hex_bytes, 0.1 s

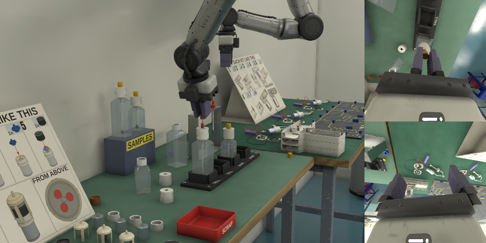R 167 197 1950, 0 100 0, 15 0 99, 94. L 50 271 1363, 16 94 30, 88 0 -48, 14. Base. Camera 479, 0 21 98, 100 2 0

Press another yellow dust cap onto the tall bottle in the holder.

8008008008008008000007E380882C800800800FFF800800800
